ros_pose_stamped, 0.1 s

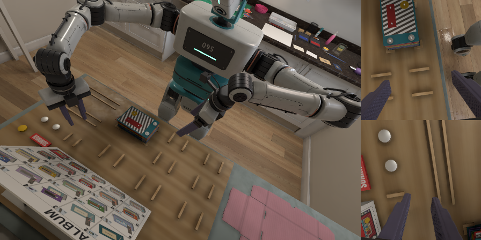R 571 -284 79, -1 0 -100, -95 31 1, 37. L 382 82 163, 0 -34 -94, -100 0 0, 109. Camera 793 135 684, -61 -12 -78, -47 86 23
right_pose: {position: {x: 0.5708, y: -0.2843, z: 0.0787}, orientation: {x: 0.586, y: -0.810, z: -0.001, w: 0.004}}
right_gripper: {position: 0.0370}
left_pose: {position: {x: 0.3817, y: 0.0817, z: 0.1632}, orientation: {x: 0.698, y: -0.695, z: 0.122, w: 0.125}}
left_gripper: {position: 0.1090}

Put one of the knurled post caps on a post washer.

right_pose: {position: {x: 0.6005, y: -0.3248, z: 0.0737}, orientation: {x: 0.600, y: -0.800, z: 0.004, w: 0.001}}
left_pose: {position: {x: 0.3821, y: 0.0817, z: 0.1634}, orientation: {x: 0.698, y: -0.695, z: 0.122, w: 0.125}}
